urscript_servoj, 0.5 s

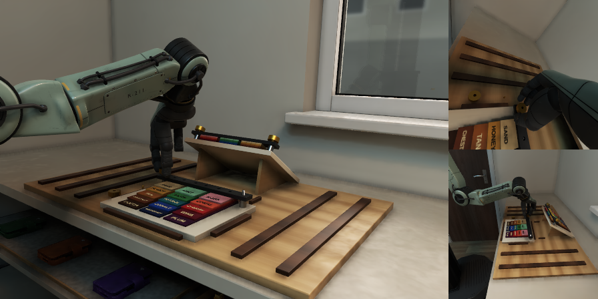R joints 31 13 96 34 -92 -62, 564 -149 72, 1 0 -100, 79 61 1, 28, tips 19 33 149, 31 79 150, 8 80 150, -13 48 79. Torso joints 700. Camera -167 -533 277, 93 31 -20, 32 -95 3
servoj([0.5426, 0.2258, 1.6729, 0.5981, -1.6127, -1.0814])
rq_move(193)
set_thumb([0.019, 0.033, 0.149])
set_index([0.031, 0.079, 0.150])
set_middle([0.008, 0.080, 0.150])
set_ring([-0.013, 0.048, 0.079])
set_torso([0.700])

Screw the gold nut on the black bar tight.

servoj([0.5452, 0.3567, 1.4831, 0.6764, -1.8101, -1.4334])
rq_move(227)
set_thumb([0.020, 0.046, 0.146])
set_index([0.030, 0.072, 0.149])
set_middle([0.008, 0.074, 0.148])
set_ring([-0.013, 0.048, 0.077])
